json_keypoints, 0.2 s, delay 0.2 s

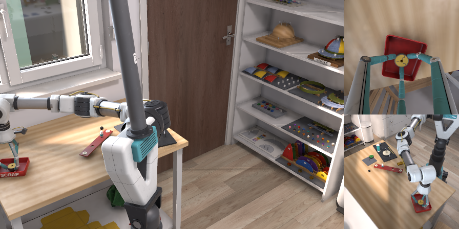R 719 -56 804, 0 0 -100, -24 97 0, 38, tips 0 -25 199, 22 13 199, -22 14 199. Base. Camera -508 926 1854, 35 -80 -49, -91 -41 1
{"arm": {"points": [719.1, -55.8, 923.7, 726.4, -84.5, 803.8, 712.3, -28.1, 803.6], "thumb": [0.0, -25.1, 199.1], "index": [21.9, 12.6, 199.4], "middle": [-22.3, 13.5, 199.2]}, "base": [0.0, 0.0, 0.000]}

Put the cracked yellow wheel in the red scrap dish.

{"arm": {"points": [719.3, -56.2, 916.8, 726.6, -84.2, 797.0, 712.7, -28.9, 796.7], "thumb": [0.0, -26.1, 199.1], "index": [23.0, 12.6, 199.4], "middle": [-23.3, 13.6, 199.2]}, "base": [0.0, 0.2, 0.000]}
